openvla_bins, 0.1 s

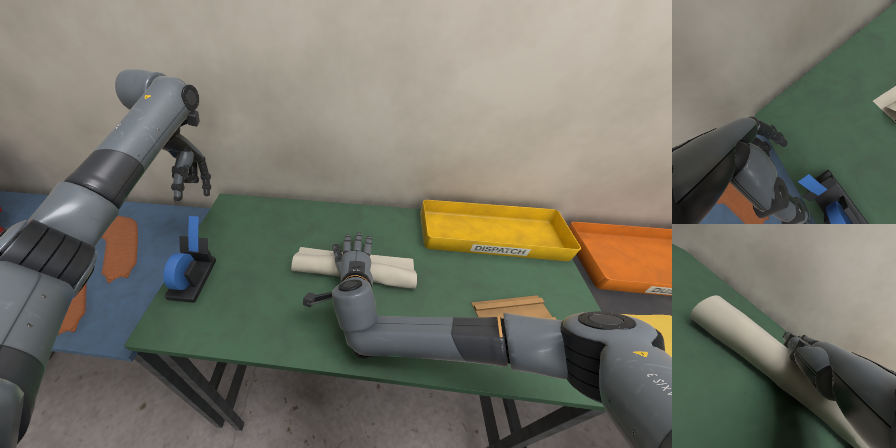R 37 130 756, 4 43 90, 12 -90 43, 28, tips 59 103 74, 33 142 96, 6 153 102, -22 144 97. L -335 -74 692, -5 98 21, -9 20 -97, 56, tips 17 3 123, 28 -96 125, 6 -44 75, -13 -40 66. Base. Camera 606, 0 -71 -70

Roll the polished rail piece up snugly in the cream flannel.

127 125 122 128 129 129 77 128 128 128 128 128 128 128 128 128 128 128 128 128 128 128 128 128 128 151 128 128 128 128 128 128 128 128 128 128 128 128 128 128 128
